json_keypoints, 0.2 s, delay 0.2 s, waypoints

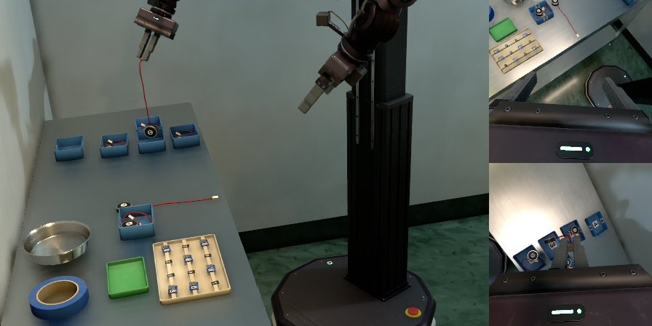R 430 -386 284, 57 0 -82, 55 -74 38, 9. L 394 298 316, 26 -56 -79, -91 -42 1, 110. Base. Camera 1286 1303 792, -52 -75 -42, -80 59 -7
{"right": {"points": [362.5, -385.8, 382.6, 422.3, -375.6, 278.1, 438.3, -397.0, 289.2]}, "left": {"points": [362.9, 365.5, 409.9, 334.6, 270.7, 315.9, 452.6, 325.3, 315.2]}, "base": [0.0, 0.0, 0.000]}

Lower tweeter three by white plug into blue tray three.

{"right": {"points": [362.3, -385.9, 383.1, 424.8, -379.1, 280.4, 435.8, -394.0, 288.1]}, "left": {"points": [363.0, 366.4, 409.5, 334.7, 271.5, 315.6, 452.7, 326.1, 314.9]}, "base": [0.1, 0.1, 0.000]}
